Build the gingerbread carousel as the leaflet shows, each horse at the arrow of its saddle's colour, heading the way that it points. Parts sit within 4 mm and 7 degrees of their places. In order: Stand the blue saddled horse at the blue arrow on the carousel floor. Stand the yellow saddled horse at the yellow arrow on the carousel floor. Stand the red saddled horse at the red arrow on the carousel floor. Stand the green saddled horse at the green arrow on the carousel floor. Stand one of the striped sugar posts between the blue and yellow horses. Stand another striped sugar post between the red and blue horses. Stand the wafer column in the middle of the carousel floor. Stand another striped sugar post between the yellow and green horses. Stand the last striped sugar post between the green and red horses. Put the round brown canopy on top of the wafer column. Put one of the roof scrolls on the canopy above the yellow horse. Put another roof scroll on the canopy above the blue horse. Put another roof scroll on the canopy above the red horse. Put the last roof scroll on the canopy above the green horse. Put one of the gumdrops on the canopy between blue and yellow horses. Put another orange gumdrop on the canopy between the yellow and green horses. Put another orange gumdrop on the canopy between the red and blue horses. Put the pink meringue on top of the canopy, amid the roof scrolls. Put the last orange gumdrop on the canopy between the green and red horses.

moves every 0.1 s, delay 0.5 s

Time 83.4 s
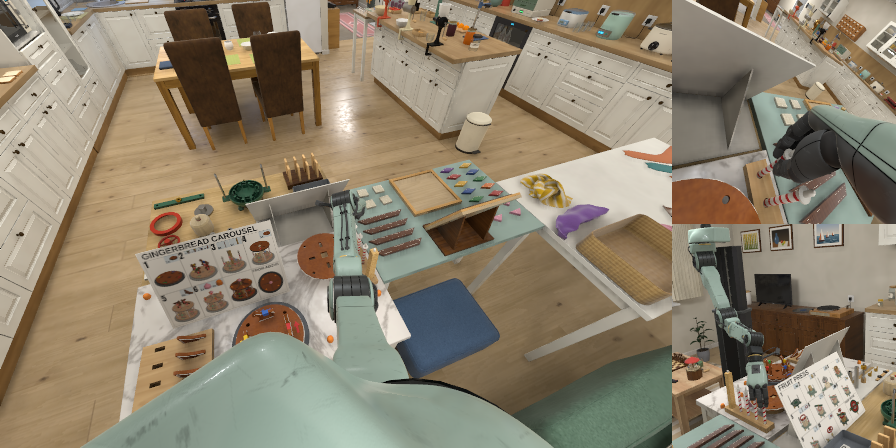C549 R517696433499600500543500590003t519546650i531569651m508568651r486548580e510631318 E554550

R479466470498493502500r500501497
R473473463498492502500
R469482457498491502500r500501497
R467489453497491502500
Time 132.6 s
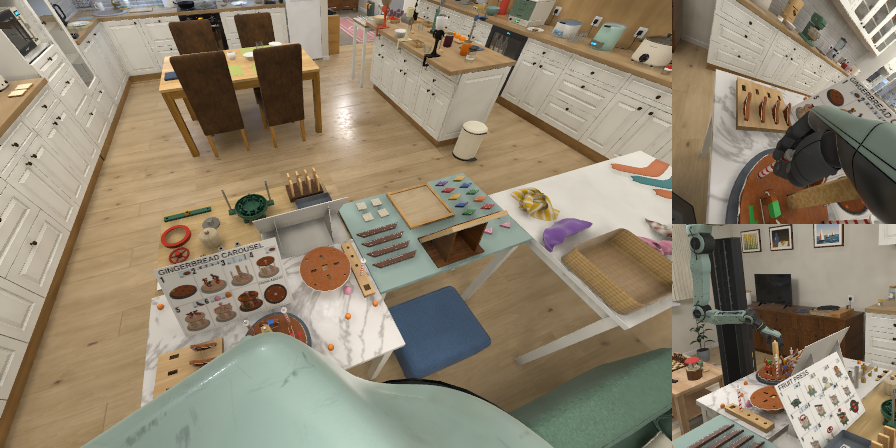C549 R437720304497600500406498534000t520546648i530564649m508566649r486552567e523659231 E554550

hold
Rt500499499i500502500m500501499
Rm500502500
Rt500495500i500506500m500506500r500500501
Rt500490500i500511500m500511501r500498505
Rt500489500i500514500m500512500r500499506
Rt500490500i500511500m500509500r500499506
Rr500499506
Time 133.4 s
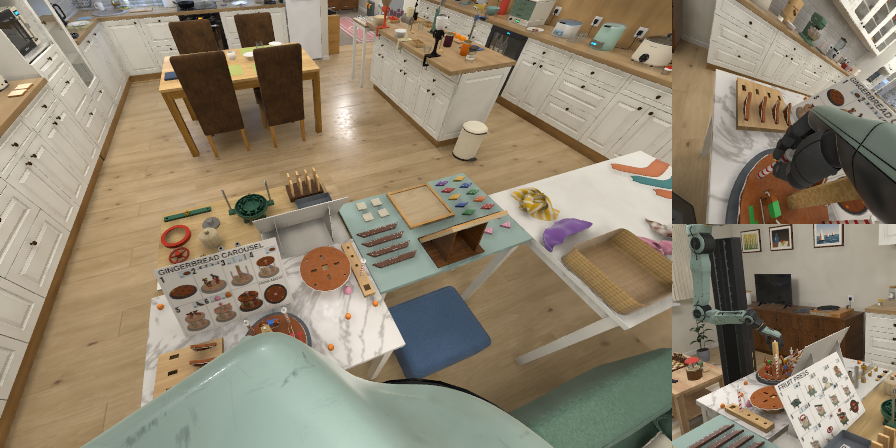C549 R438721303497600500406498534005t520544648i531567650m508568649r486552567e523659231 E554550

Rr500498505
Rr500499504
hold
R502500499r500500501
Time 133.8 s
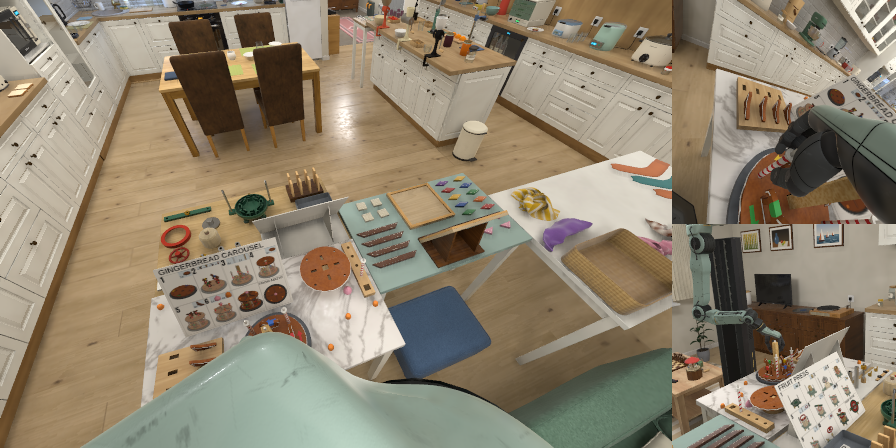C549 R438721303498600500406498534029t520532648i531581649m508581649r486550574e523659231 E554550

R505500498
R507500497
R507500498
R505500499
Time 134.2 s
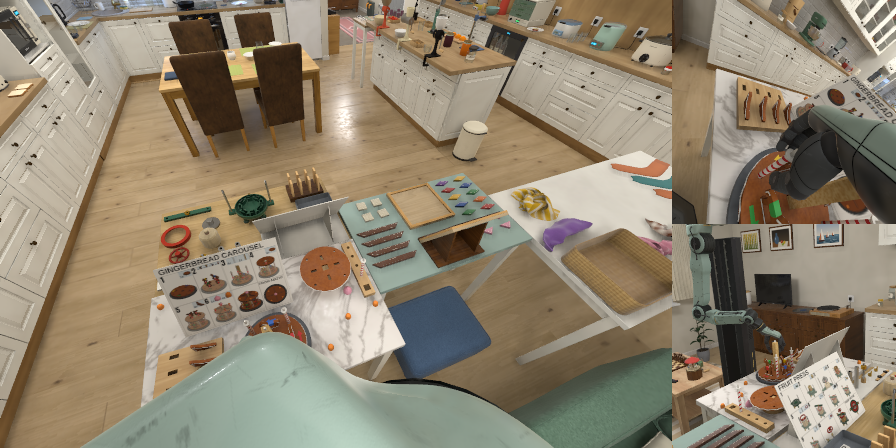C549 R438721303498600500406498534034t520529648i531583649m508583649r486549579e523659231 E554550

hold
hold
hold
R497489501
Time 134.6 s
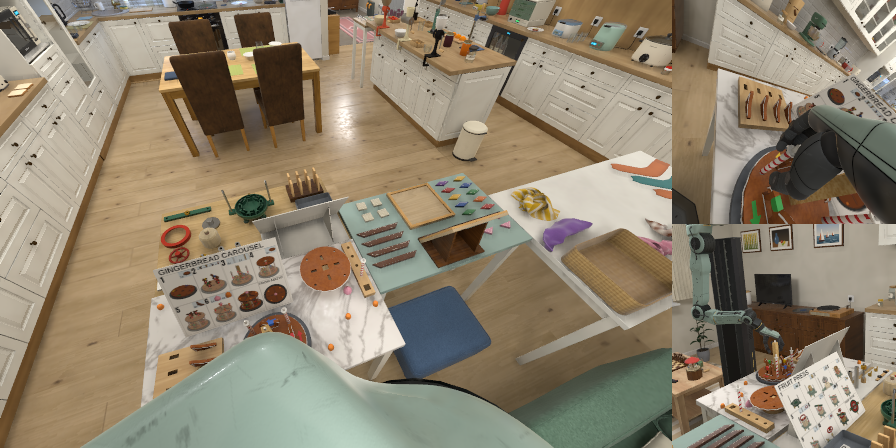C549 R440721302497600500406498534034t520529648i531583649m508583649r486549579e524658229 E554550

R494478502
R491467503
R489458504
R493449505500502500500
R500446507500503500500
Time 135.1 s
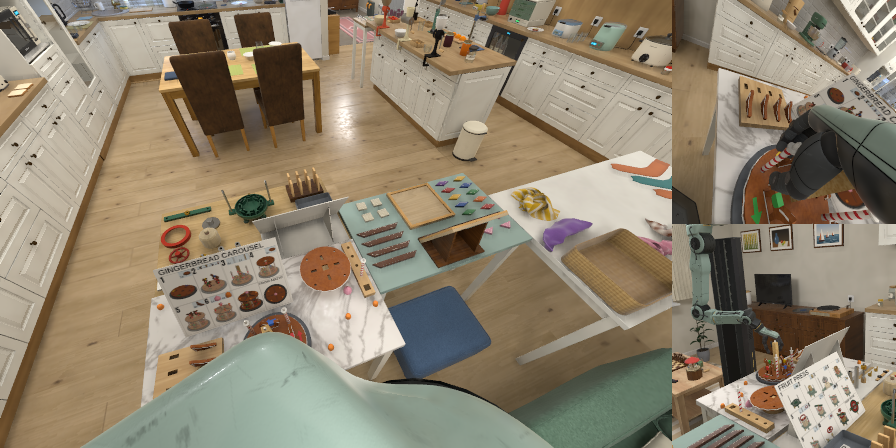C549 R440720302498600499406498534034t520529648i531583649m508583649r486549579e524658229 E554550

R516459519499503499500
R531475531499503499500
R538486538500504500500
R541494540500504499500
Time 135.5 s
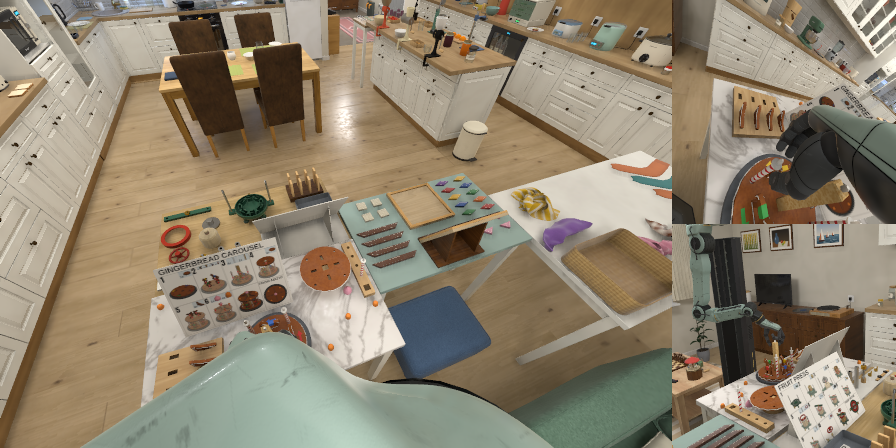C549 R436704304497600500406498535034t520529648i531583649m508583649r486549579e522659233 E554550

R542498542500504499500
R544500543500504499500
R545500544500504498500
R545500545500505498500
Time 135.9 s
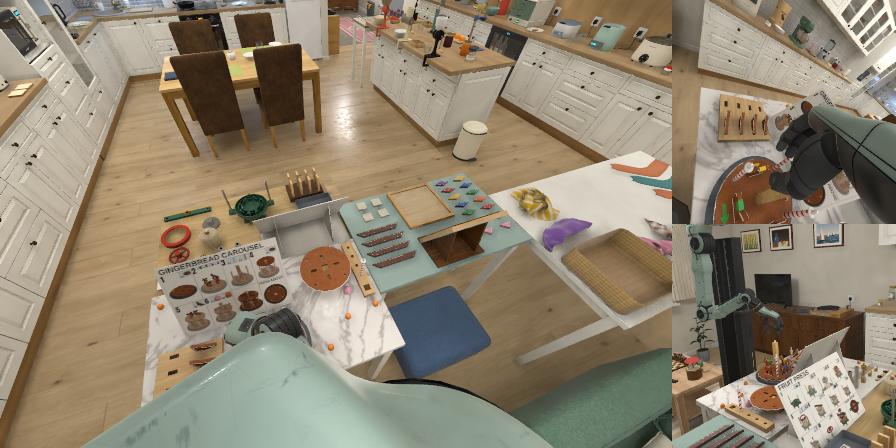C549 R445688314497600500408497539034t520529648i531583649m508583649r486549579e516660237 E554550

R546501546500505498500
R546501545500505499500
R545500544500505499500
R546500544501505498500
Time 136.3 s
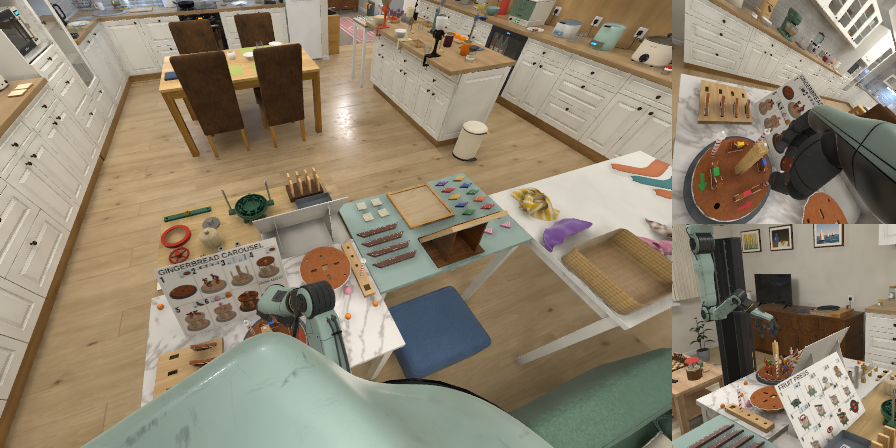C549 R464686332497600500411497545034t520529648i531583649m508583649r486549579e511660246 E554550

R546500545501505498500
R545501544500505499500
R545502544500504499500
R546503544501504499500
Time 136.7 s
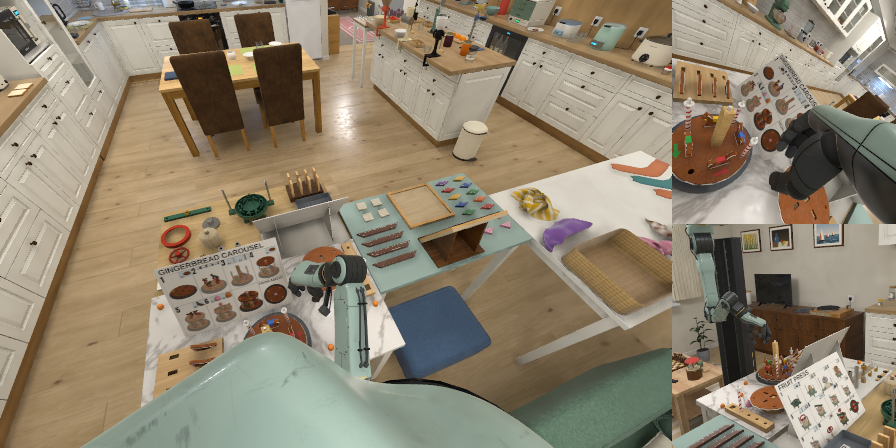C549 R484686352497600500414498551034t520529648i531583649m508583649r486549579e512659262 E554550

R544507543501505499500
R542513541501504499500
R537522536501503498500
R529532528501503498500
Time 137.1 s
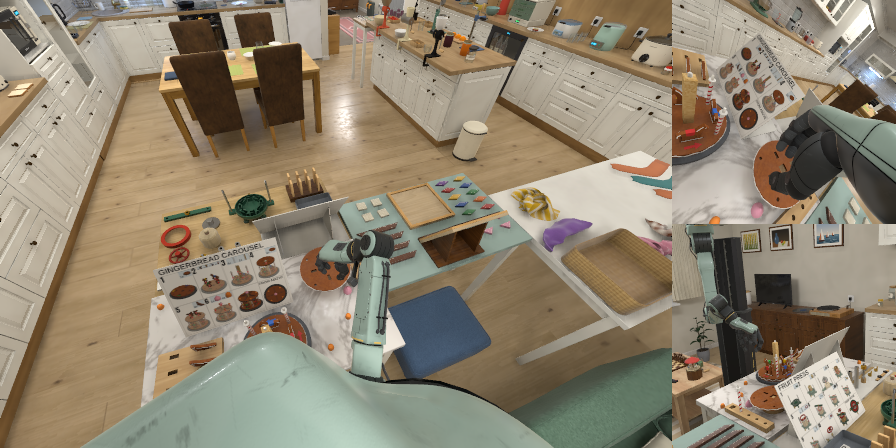C549 R504687371498600499418499557034t520529648i531583649m508583649r486549579e519654280 E554550

R519534518501503499500
R509528508
R502518501502501499500
R500508499
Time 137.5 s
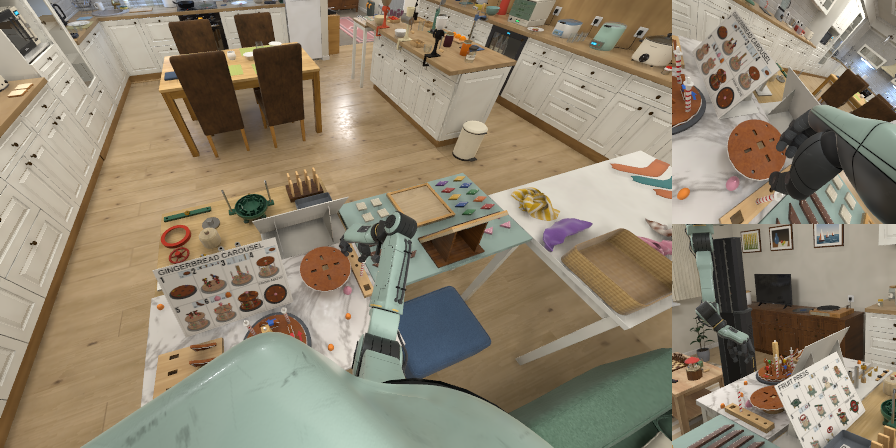C549 R523691390499600499421500562034t520529648i531583649m508583649r486549579e527646296 E554550

hold
hold
hold
hold
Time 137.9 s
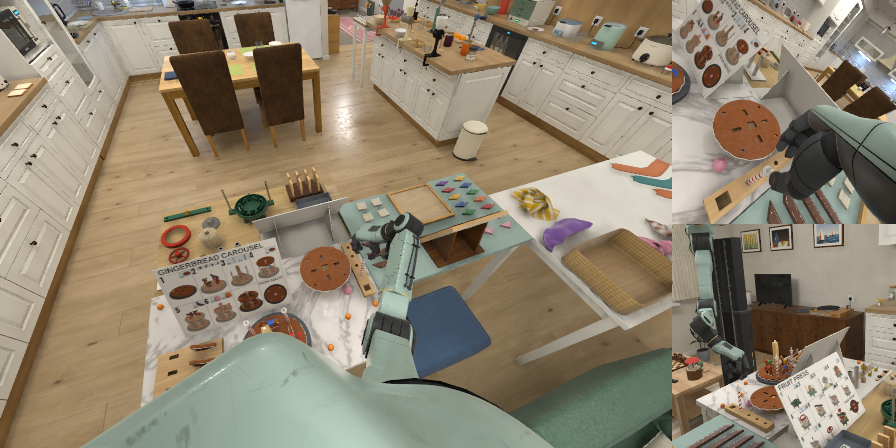C549 R530704396500600499423500564034t520529648i531583649m508583649r486549579e530643300 E554550

hold
hold
R500509499
R500520500
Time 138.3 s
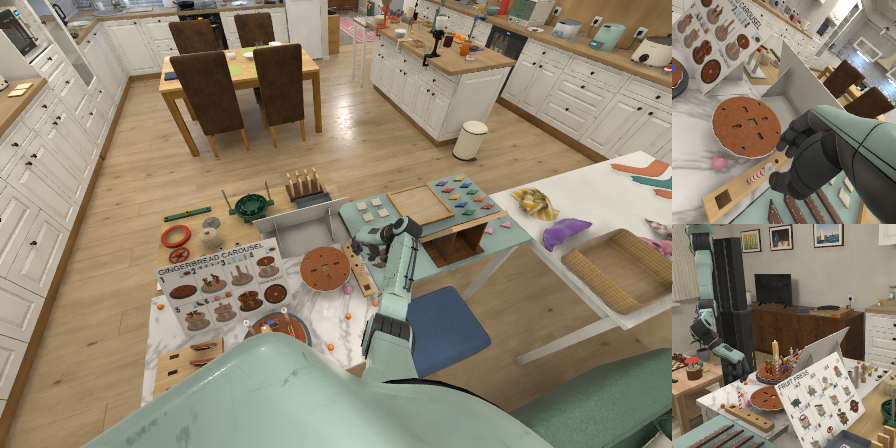C549 R530705397500600500423500564034t520529648i531583649m508583649r486549579e530643299 E554550

R501528501
R501532501
R500528500500500500500
R500520500
R500510499
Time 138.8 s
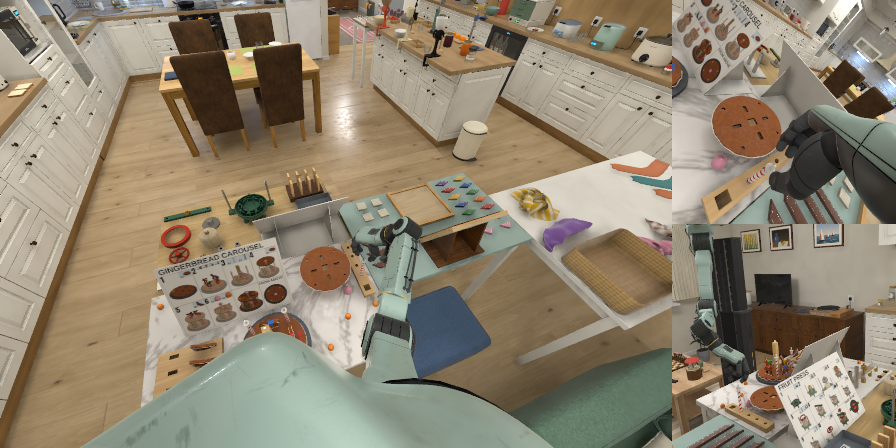C549 R530708396500600500424500564034t520529648i531583649m508583649r486549579e530643300 E554550

hold
hold
Rt500501500m500499500
Rt500504500i500497500m500496500
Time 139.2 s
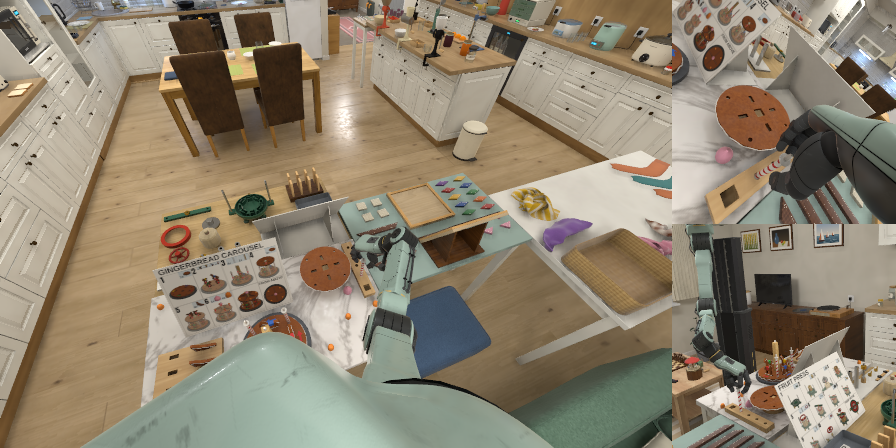C549 R530721397500600499423500564034t520529648i531583649m508583649r486549579e531640303 E554550

hold
Rt500504500i500497500m500496500
Rt500503500i500497500m500496500
Rt500503500i500497500m500496500
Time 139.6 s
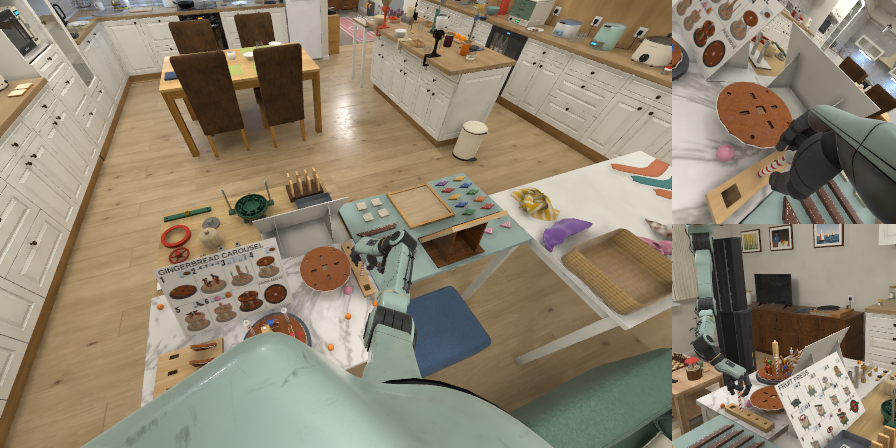C549 R530722397500600500423500564034t520529648i531583649m508583649r486549579e531641303 E554550

Rt499503500i500497500m500496500
Rt499503500i500497500m500496500
Rt500503500i500497500m500496500
Rt500503500i500497500m500496500
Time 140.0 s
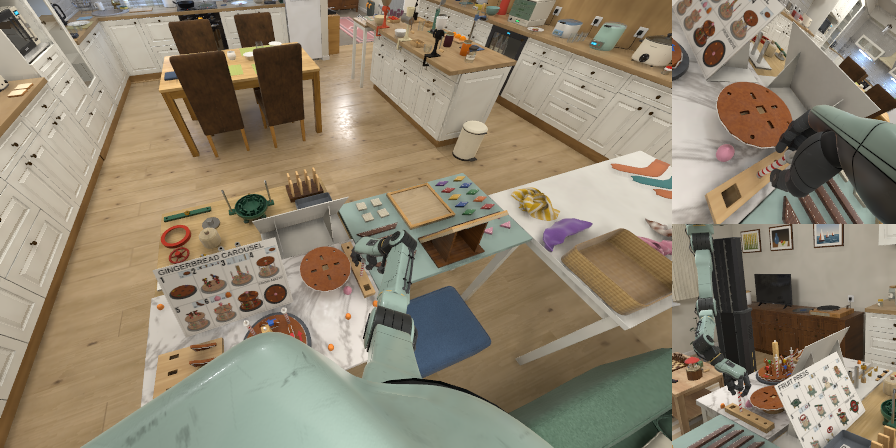C549 R530722397500600500423500564025t520534648i531579649m508577650r486549579e531641303 E554550

Rt500503500i500496500m500496500
Rt500503500m500495500
Rt500503500i500496500m500495500
Rt500503500i500496500m500495500
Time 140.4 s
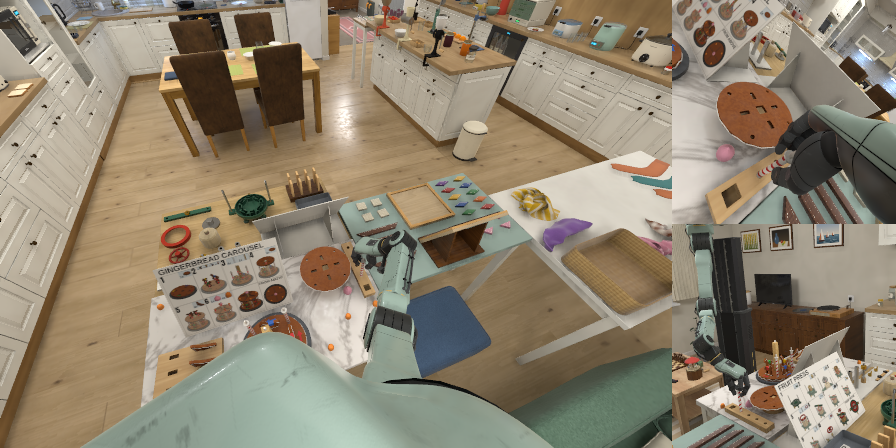C549 R530722396500600500423500564017t519538648i531575650m508572650r486549579e531641303 E554550

Rt500504500i500496500m500495500
Rt500504500i500496500m500499500
R500498500t500499500i500496500m500501500
R500491500t500503499i499499500m500498499
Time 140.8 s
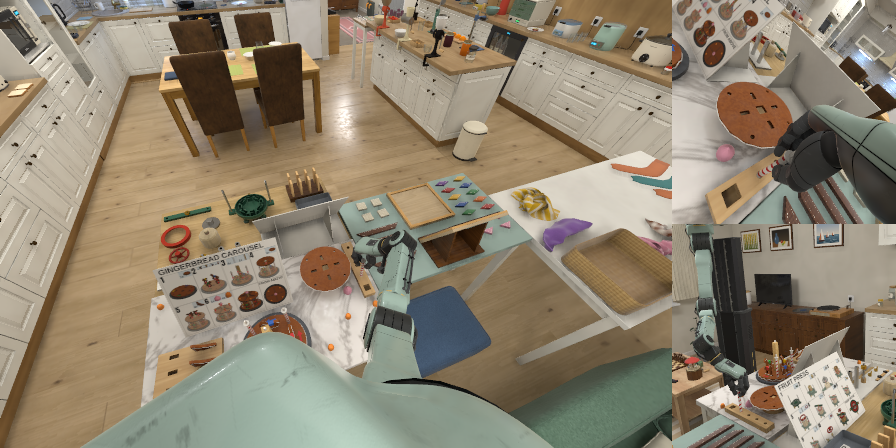C549 R530722396500600500423500564008t520542648i531571650m508566650r486549579e531641303 E554550

R499482499t501507498i499498499m500495498r500500497
R494477493499501500500t501508498
R487477485498501500500r500500496
R478485473497502500500t500508498i499496498r500500497
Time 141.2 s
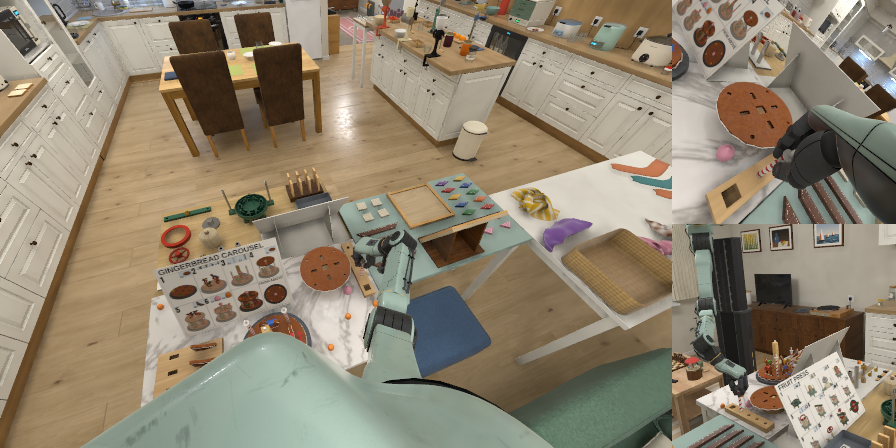C549 R530722397500600500423500564004t520543649i531567650m508564650r486549579e531641303 E554550

R471492465497502500500t500509497i499495498r500500497
R466496459496502500500r500501497
R463497456495502500500t501509497i499494498m499496498r500501497
R461499454495503500500r500501497
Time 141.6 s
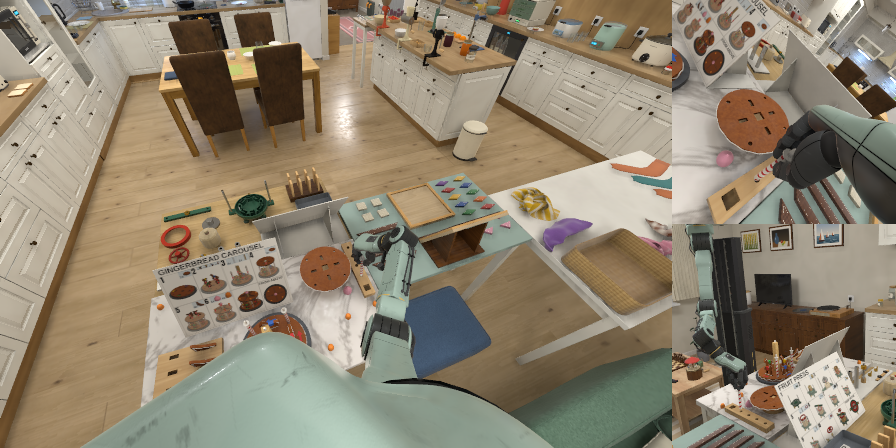C549 R528713393500600499424501565001t520544648i531568650m508562649r486549576e528645297 E554550

R461499454495503500500r500501497
R461499454494503500500m500499500r500501497
R461499454494503500500
R461499454495503500500
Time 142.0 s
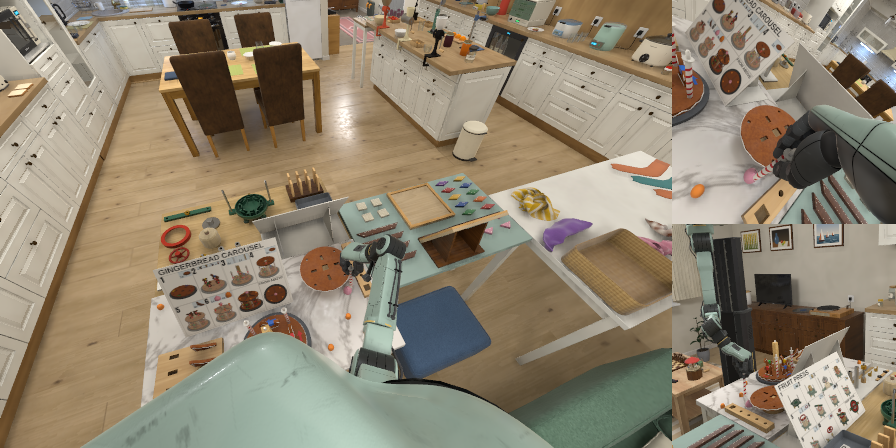C549 R513710376501600494426505568000t520545648i531568650m508562649r486550572e519654279 E554550

R462498454495503500500
R462498454495503500500
R462499455495503500500
R464501457496503500500
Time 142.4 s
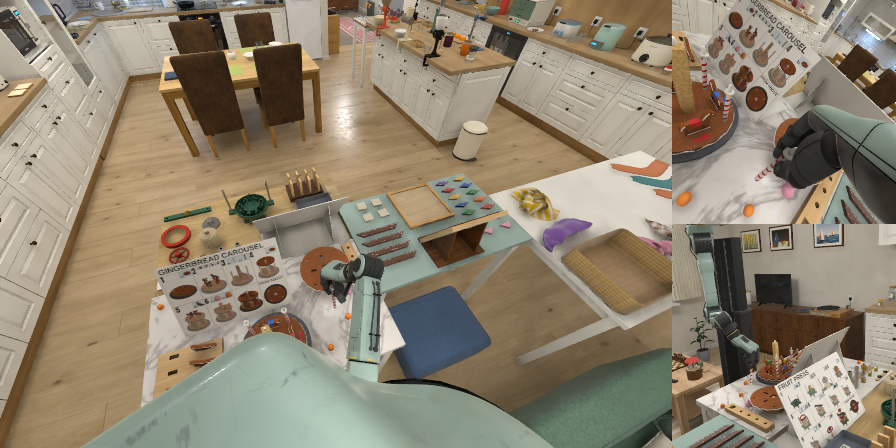C549 R496709355501599486430511571000t519546648i531568650m508560649r486551568e513659260 E554550

R467503461497502500500
R476508471497501500500
R487513485498501501500
R495510495i498493498r500501499
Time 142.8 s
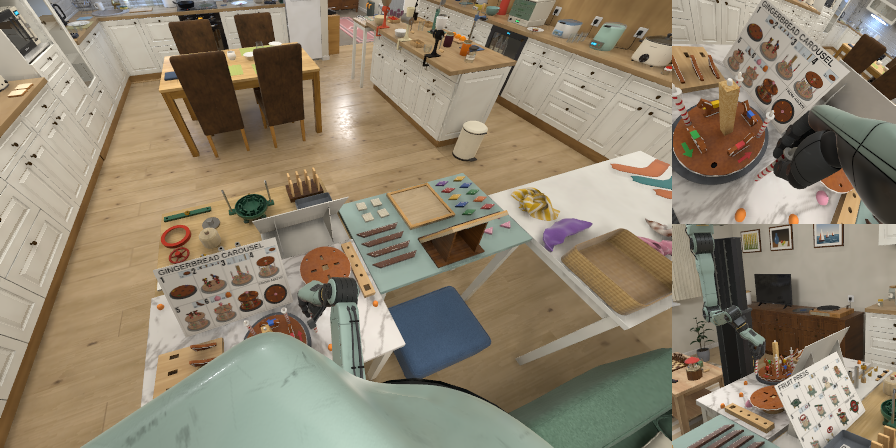C549 R478708334502598480434516573000t519546648i531568650m508560649r486551568e512660243 E554550

R499504499t501507498
Rt501505499i499494498m500501501
Ri499494498
hold
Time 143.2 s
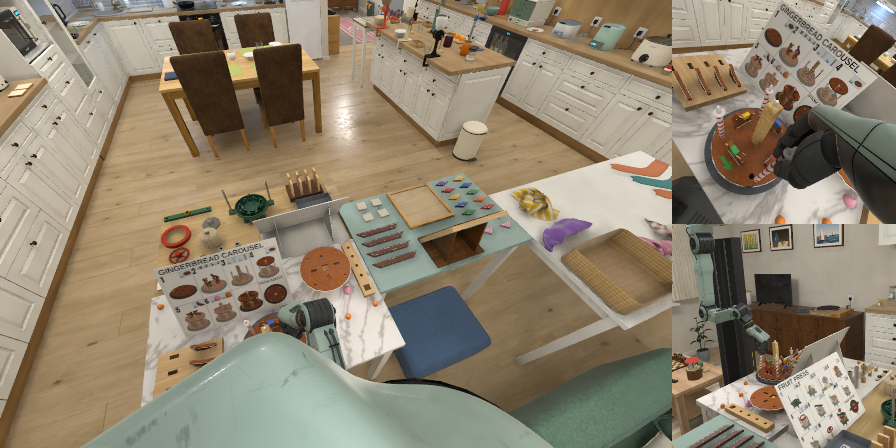C549 R467712322502597476436520574000t519546648i531568650m508560649r486551568e515660235 E554550

Rr500500501
hold
hold
R502505499501501502500
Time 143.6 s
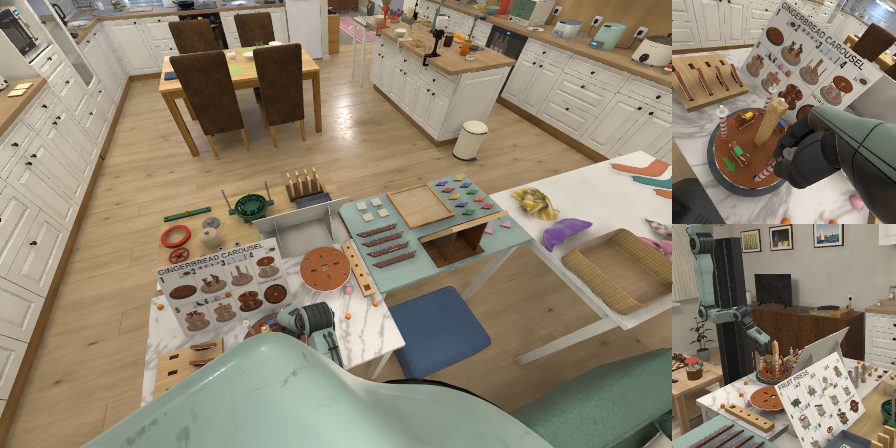C549 R467713321501597476436519574000t519546648i531567650m508560649r486552567e515660234 E554550

R504510499502501505500
R503509499
R501505500
R500503500t502505498
R500502501
R500502502
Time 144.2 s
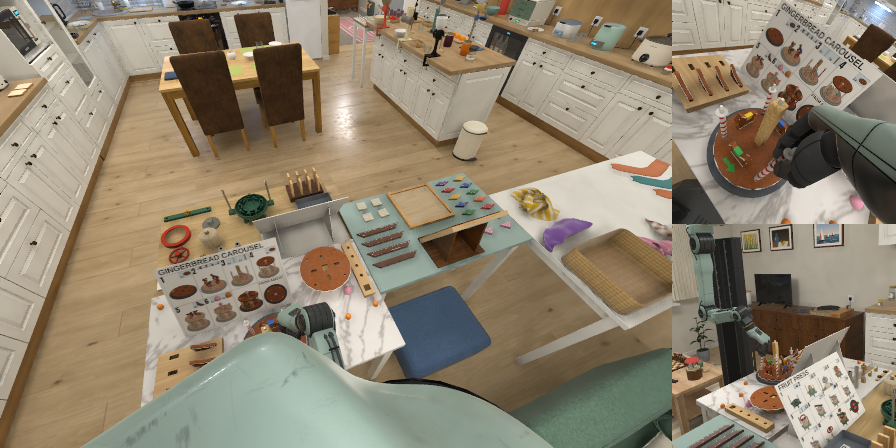C549 R468715321499597477436517575000t519546648i531567650m508560649r486552568e515659231 E554550

R500501502501500500500t502505499
R500500500503500500500
R500500496505500501500
R501500492508500501500
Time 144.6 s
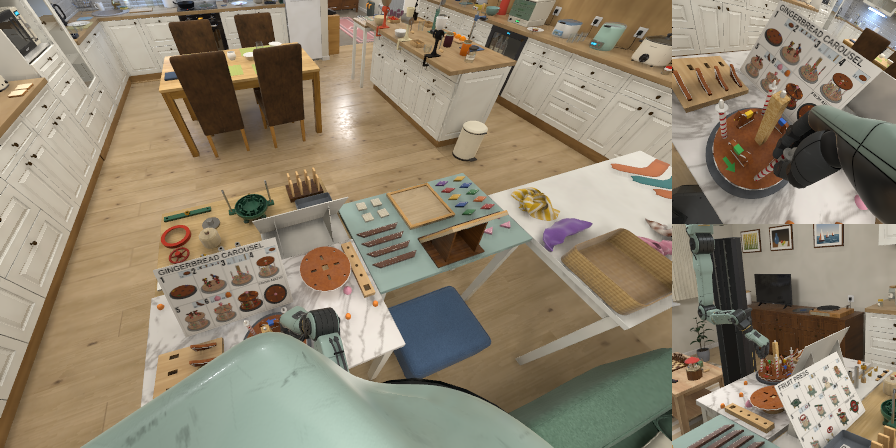C549 R468717321497597477436515575000t519546648i531567650m508560649r486552568e515659231 E554550

R501500488510500501500
R501501486511500501500
R501502487511500501500
R501504490508500501500t502506498i498494497
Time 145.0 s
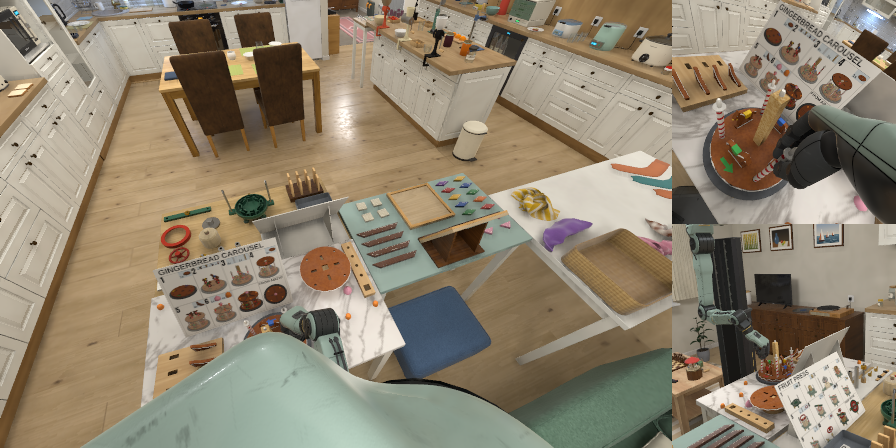C549 R468717321496598480436513576000t519546648i531567650m508560649r486552568e516659229 E554550

R501506493505500500500
R501507496t502505499i498494498
R500506498
hold
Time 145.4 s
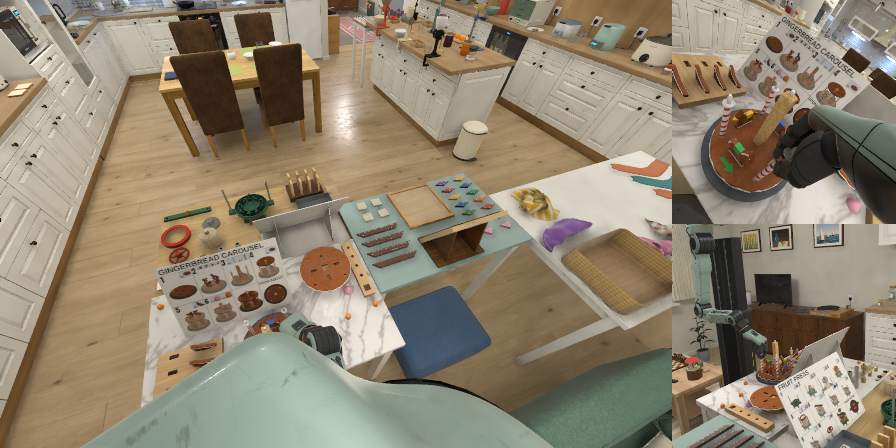C549 R468718317495600495436500577000t519546648i531567650m508560649r486552568e521656217 E554550

R500502499
Rt502507498i499493497
R500502500500500500500i499492497r500500499
Rt502508497
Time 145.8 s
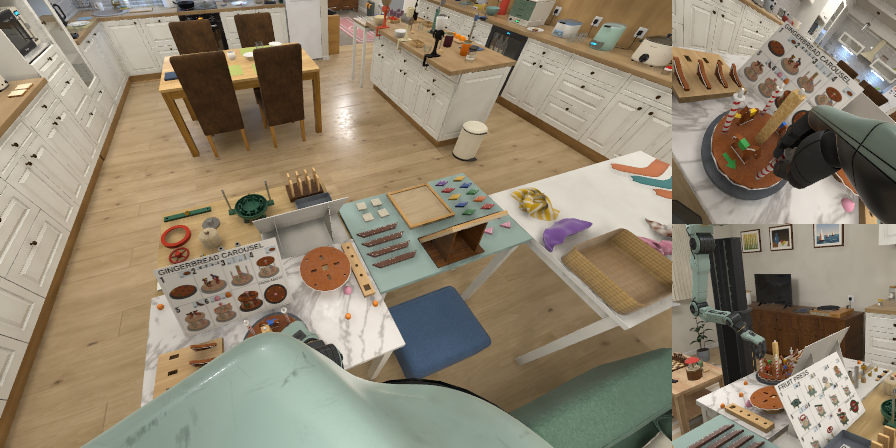C549 R468720315495600502436495576000t520546648i531568650m508560649r486552568e523654213 E554550

hold
Rt502506498i498494498
Rt500502500i499498499
Rt500499500i500501500
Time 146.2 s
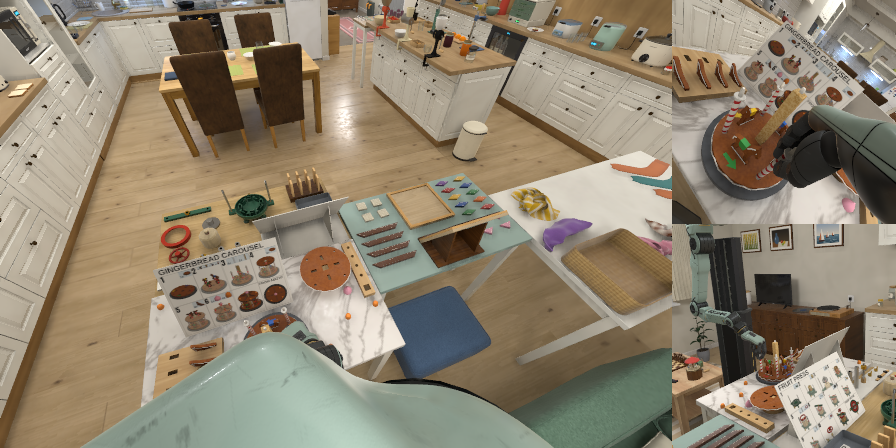C549 R468720315495600502436495576000t519546648i531568650m508560649r486552568e523654213 E554550

Rt500499500m500501500
Rt500499500m500502500
Rt500499500i500501500
Rt500497500i500503500m500505501
Rt500493500i500507499m500511500r500499504
Rt500490500i499511499m500517500r500497507
Rt500489500i500511500m500515500r500497508
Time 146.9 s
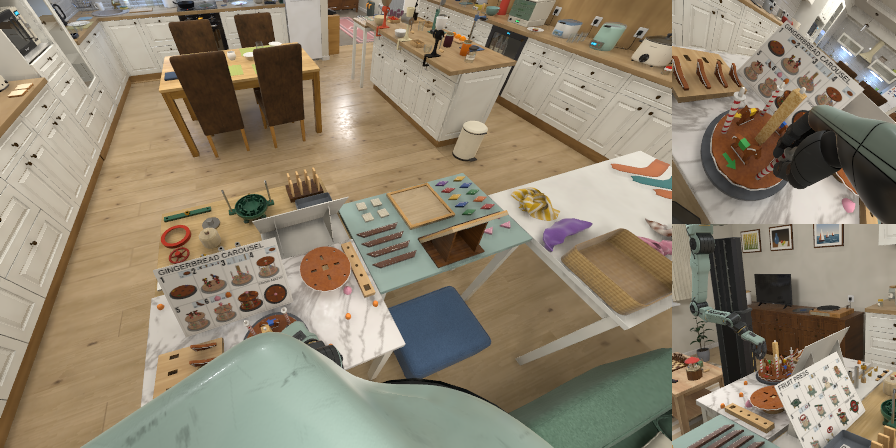C549 R468721315495600502436495576001t519545648i531569650m508561649r486552567e523654213 E554550

Rt500491501i500508501m500510501r500499506
Ri500503501r500500505
Rt500498500i500499500
Ri500499500r500500502
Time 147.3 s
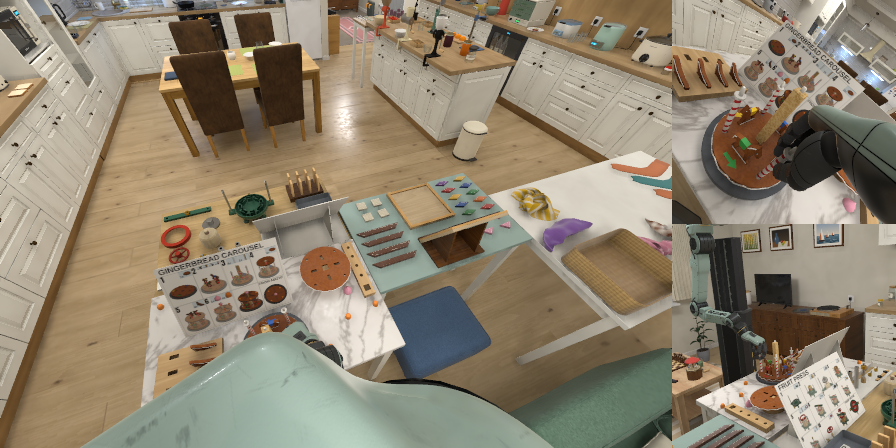C549 R468721315495600502436495576013t519540648i531574649m508569649r486551570e523654213 E554550

R501500499
R502500497
R504500495
R505500494
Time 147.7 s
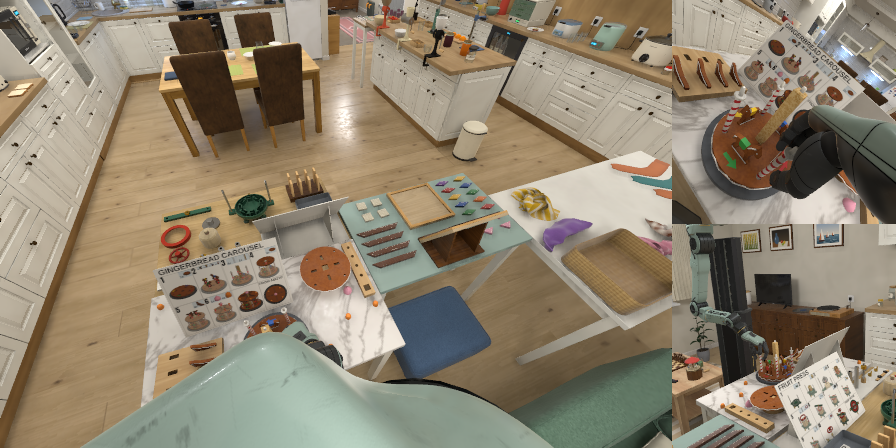C549 R468721315495600502436495576035t519529649i531584650m508582650r486549578e523654213 E554550

R504498496
R501491500
R497483503
R494474506
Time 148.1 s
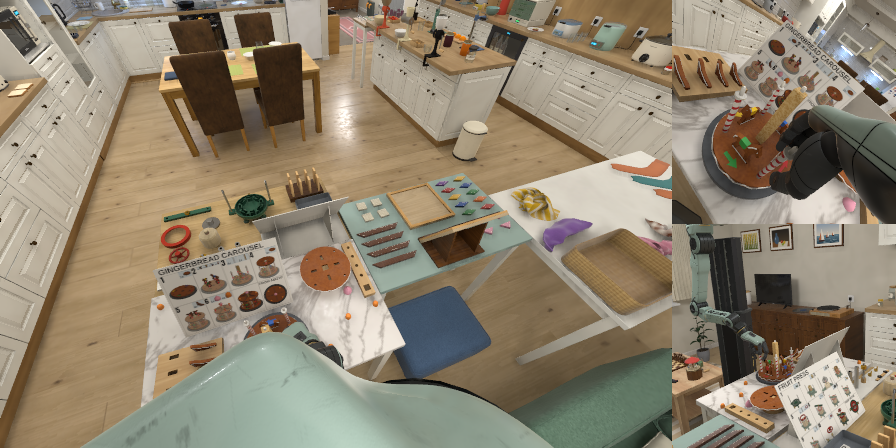C549 R469721314495600502436495576034t519530649i531583650m508582650r486549579e523654212 E554550

R493468508
R495473507
R496481505
R498490502
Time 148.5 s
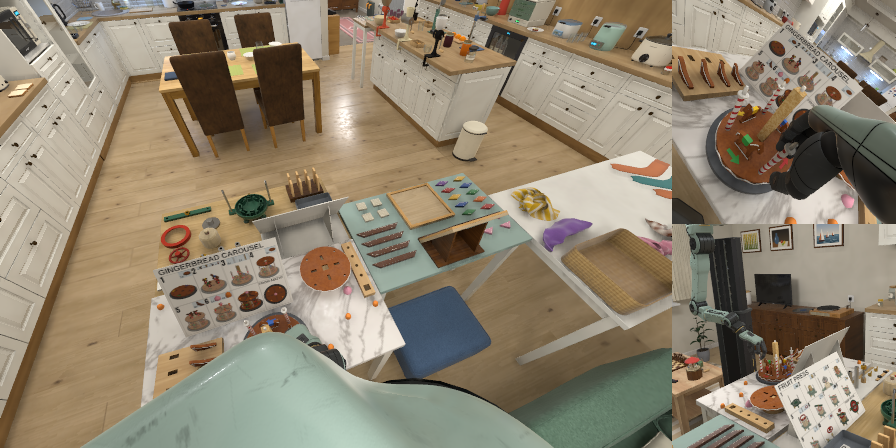C549 R470718313495600502436495576034t519529649i531583650m508582650r486549579e523653211 E554550

hold
hold
hold
hold
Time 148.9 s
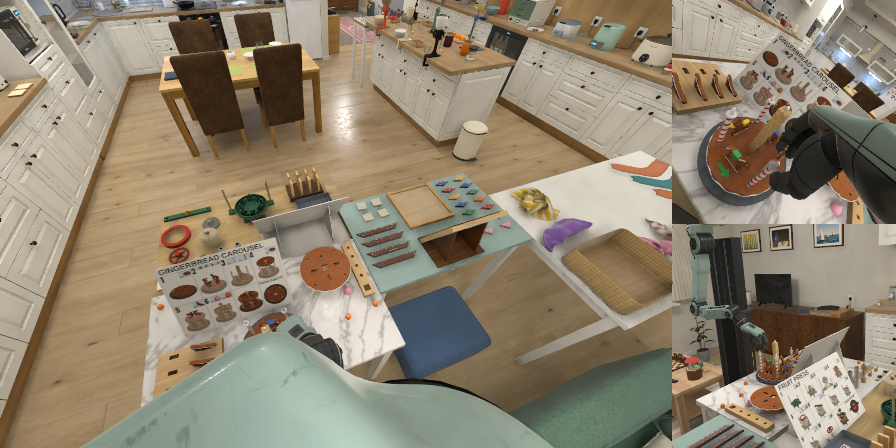C549 R467706316495600502436495576034t519529649i531583650m508582650r486549579e523655214 E554550

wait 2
R500496500502497497500t500503500i500497500m501498500
R499492501505493494500t501503500i500498500
R499489503507488490500t500501500
R500488506509484486500i500499500m500499500
R500489508510483485500t500504499i499497499m499497499r500500499
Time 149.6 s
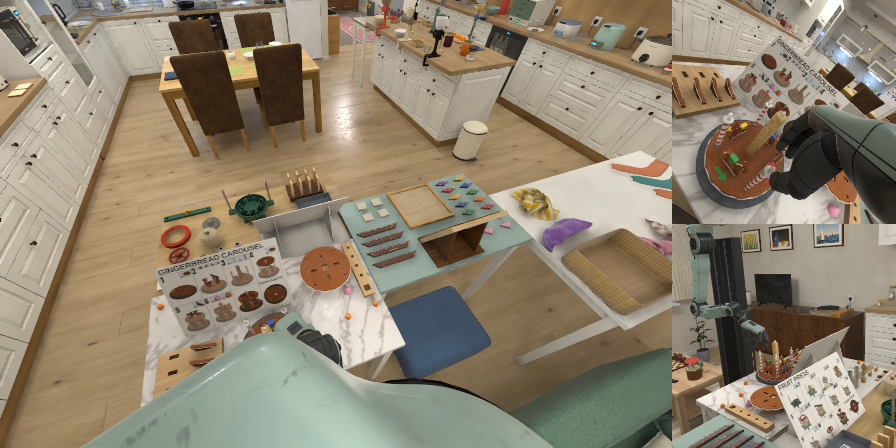C549 R467705316495600502436495576034t519529649i531583650m508582650r486549579e523655214 E554550

R501491509510482484500t500501500i500499500m500499500r500500501
R501493511509481483500t500501500m500499500r500500501
R502494511508482484500m500501500
R502497511508483485500t500499500
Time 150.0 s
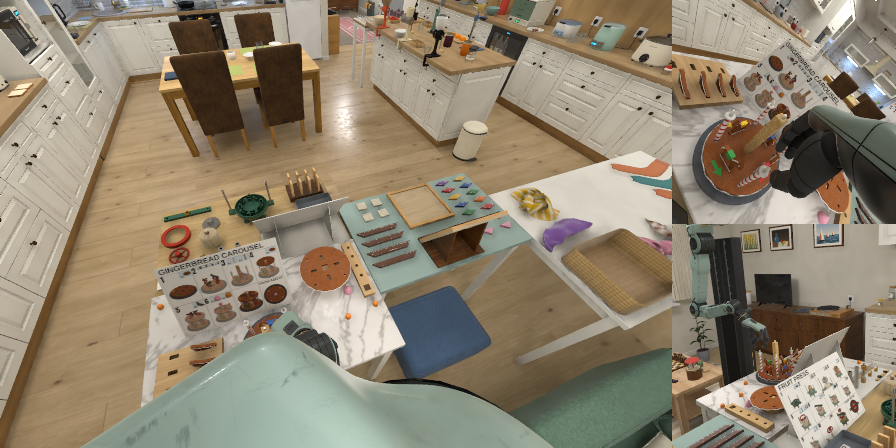C549 R467701318506599511425497566030t519532648i531581650m509580650r486549579e524656218 E554550

R502500511507484486500
R502503508505487489500
R501505504504491492500
R501504501
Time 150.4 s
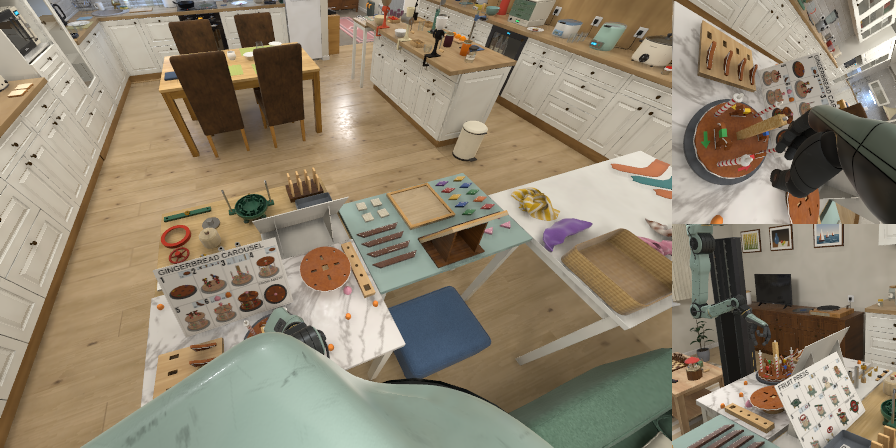C549 R469697323525592530410510543027t519533648i531580650m508579650r486549580e524657224 E554550

R501501500500499499500
hold
R500500500
R499500501 B501499500
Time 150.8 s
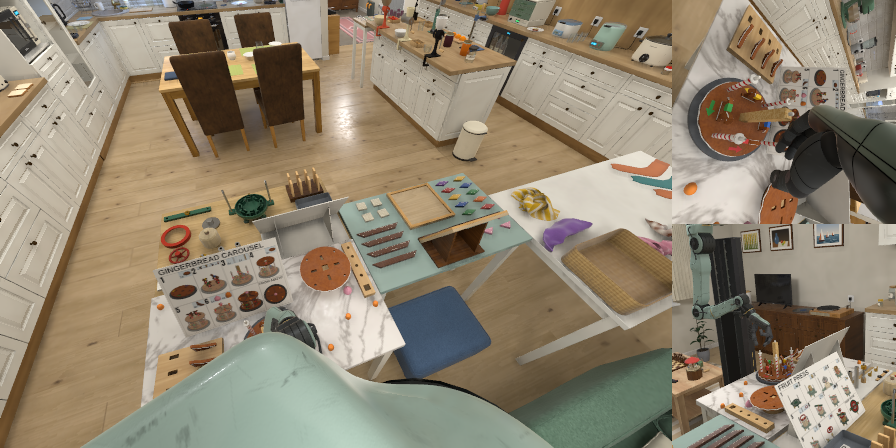C549 R470697328534583545406525524028t519532648i531580650m508579650r486549580e523658227 E554550

B508499500
B521499501
B534499506
B542500512
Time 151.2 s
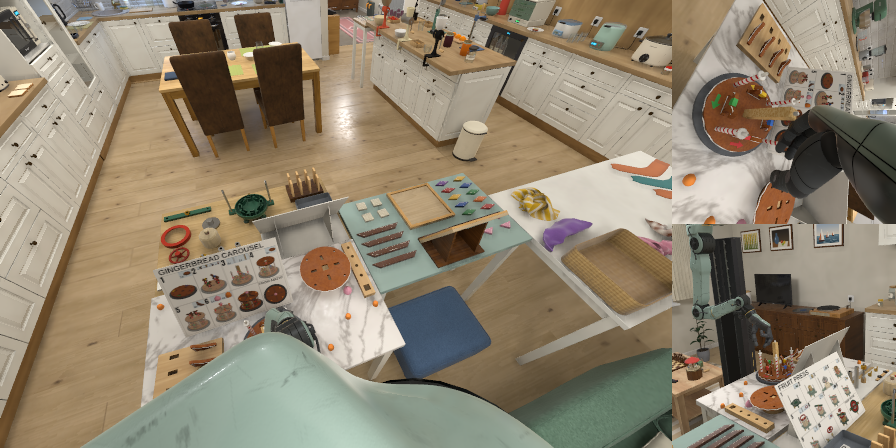C549 R470697328534582546406527522028t519532648i531580650m508579650r486549580e523658227 E554550

B544500513
B539501512
B528501511
B513501509
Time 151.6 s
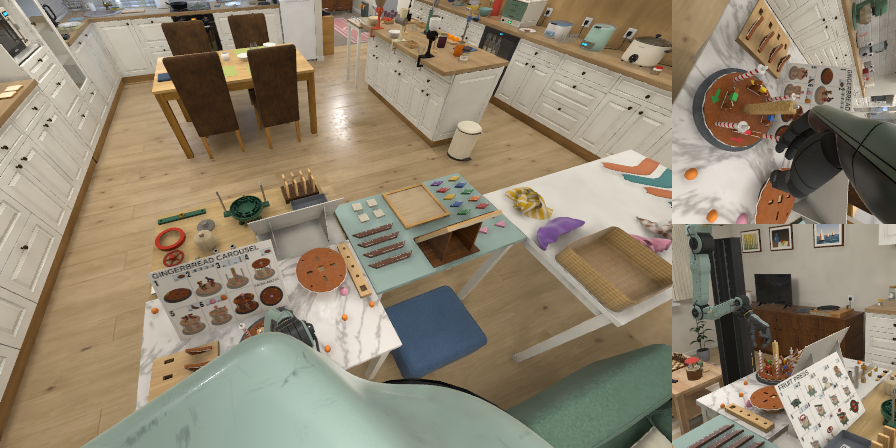C549 R471697329535581547406527522028t519532648i531580650m508579650r486549580e526658230 E554550

hold
hold
hold
hold
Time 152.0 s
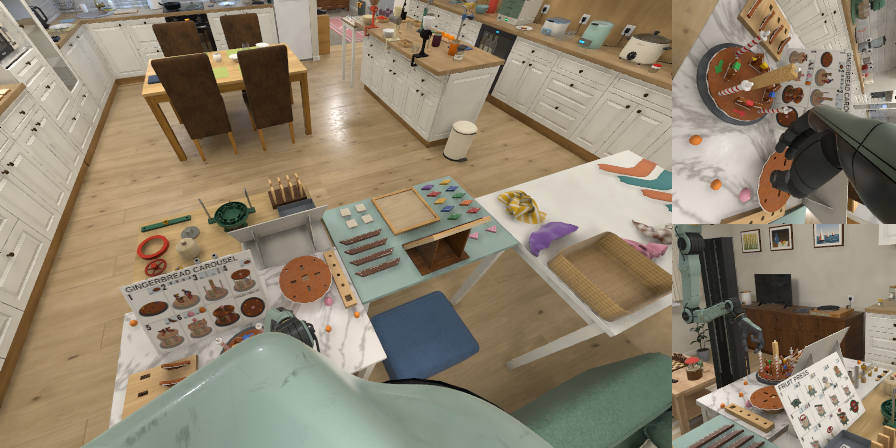C549 R469697328534582546406526522028t519532648i531580650m508579650r486549580e522658227 E554550

hold
hold
hold
hold
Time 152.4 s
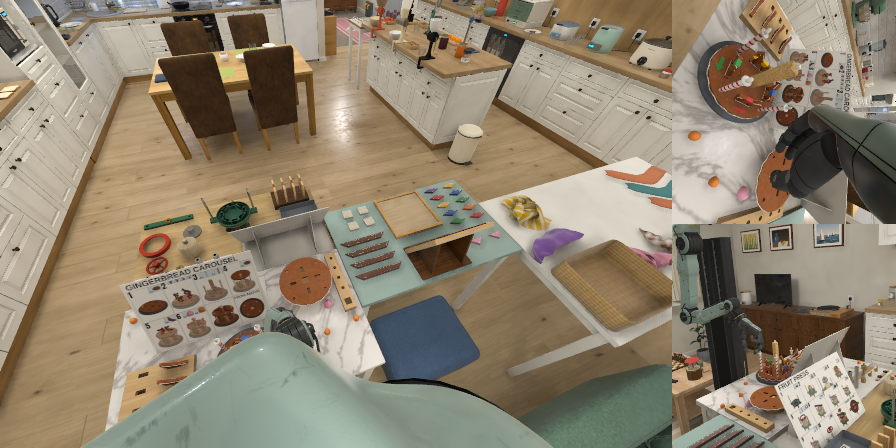C549 R470697328534582546406527522028t519532648i531580650m508579650r486549580e524658228 E554550

hold
R502500504501496497500 B500500500
R503502508503491492500
R502509511505486488500
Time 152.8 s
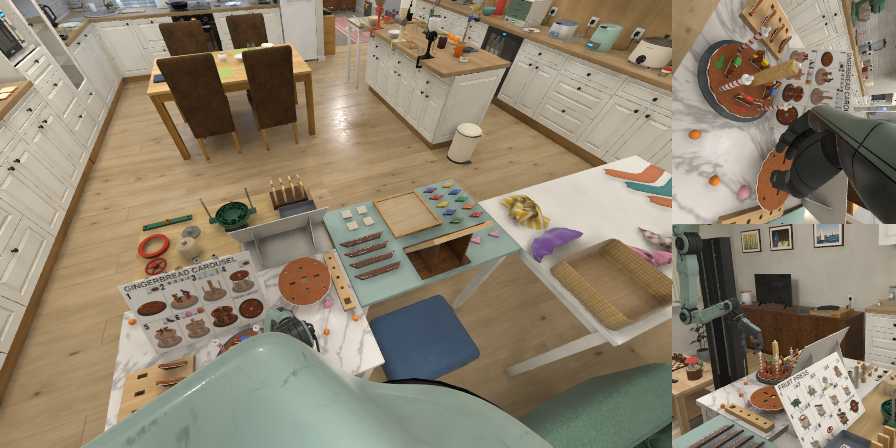C549 R470697328534582546406527522028t519532648i531580650m508579650r486549580e522658227 E554550

R502517512506481485500
R504521512507479483500
R505521511507478482500
R504520510506477482500
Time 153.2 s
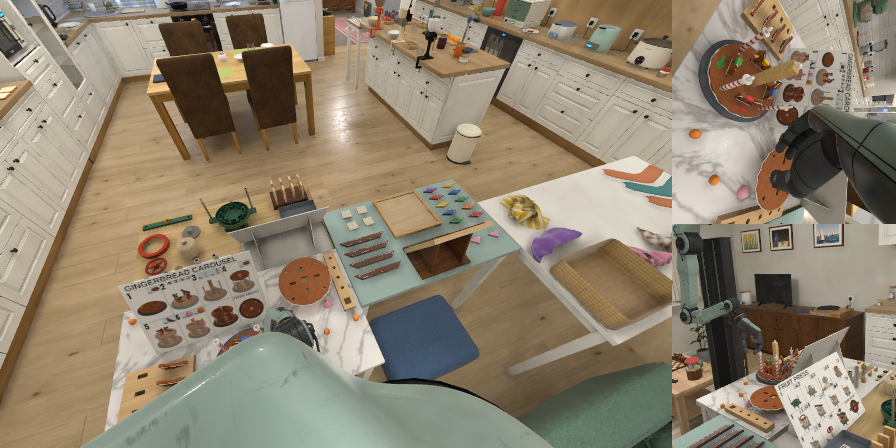C549 R470697329535580549406530518028t519532648i531580650m508579650r486549580e522658229 E554550

R504519510505477482500
R504519510504478482500
R505519510504477482500
R505519510504477482500
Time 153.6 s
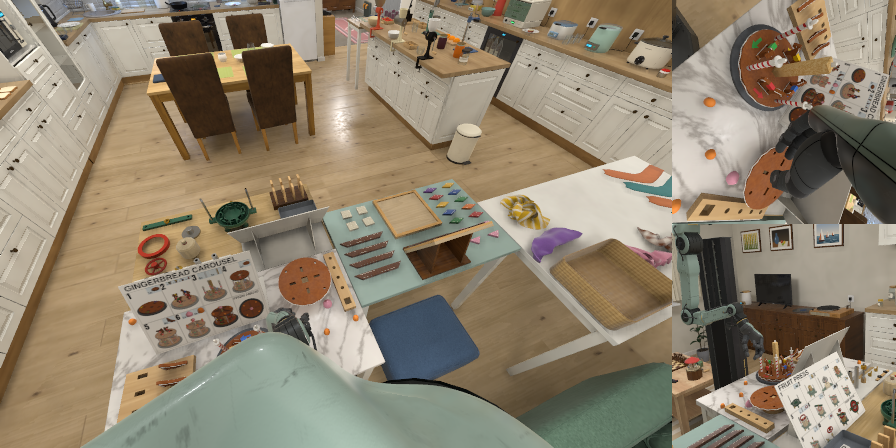C549 R472705335536566566414551496028t519532648i531580650m508579650r486549580e521659231 E554550

R506519510503477482500
R506519511502476483500
R506520511501477483500
R505521511501478484500
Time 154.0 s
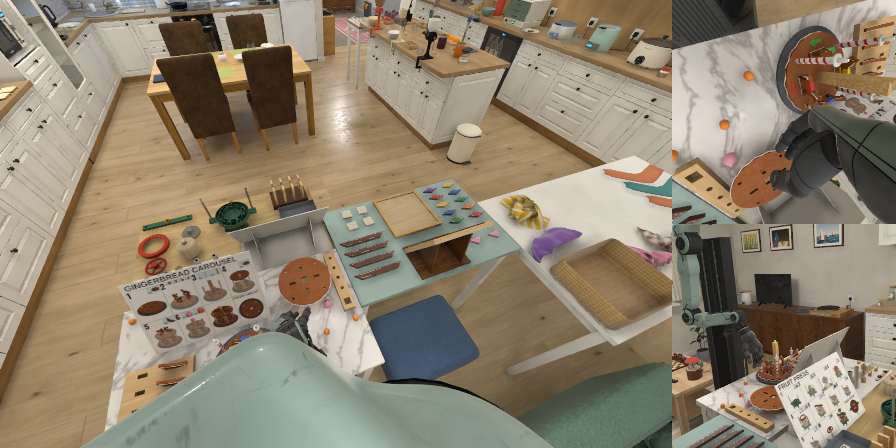C549 R473713341526551582438574474028t519532648i531580650m508579650r486549580e520659233 E554550

R505520510501479485500
R504517507500484489500
R502512504500490493500
R501506501500495496500
